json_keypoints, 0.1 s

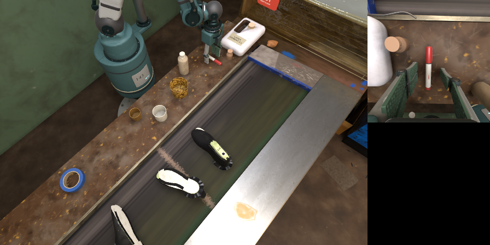R 391 354 27, 0 0 -100, 0 -100 0, 70. Camera 954 -373 1040, -34 27 -90, 73 68 -8
{"arm": {"points": [390.3, 354.1, 147.3, 390.7, 399.2, 27.4, 390.7, 309.3, 27.3]}}

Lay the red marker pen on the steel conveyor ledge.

{"arm": {"points": [389.8, 353.8, 147.4, 389.8, 378.5, 27.4, 389.8, 328.7, 27.4]}}
